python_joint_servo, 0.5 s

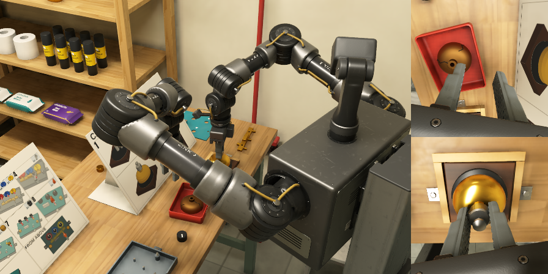R joints 106 8 -109 98 -72 14 148, 504 -62 926, 0 0 -100, 53 -85 0, 23. L joints 120 24 -115 113 -68 20 -90, 484 177 991, 0 0 -100, 100 4 0, 36. Torso joints 692. Base. Camera -363 864 1929, 57 -57 -59, -71 -71 -1
right.servo_j([1.853, 0.134, -1.895, 1.706, -1.251, 0.240, 2.576])
right.gripper.move(0.023)
left.servo_j([2.091, 0.419, -2.009, 1.979, -1.187, 0.347, -1.579])
left.gripper.move(0.036)
torso.move(0.692)
base.move(0.000, 0.000, 0.000)

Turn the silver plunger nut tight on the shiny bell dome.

right.servo_j([1.872, 0.127, -1.922, 1.712, -1.223, 0.254, 2.739])
right.gripper.move(0.038)
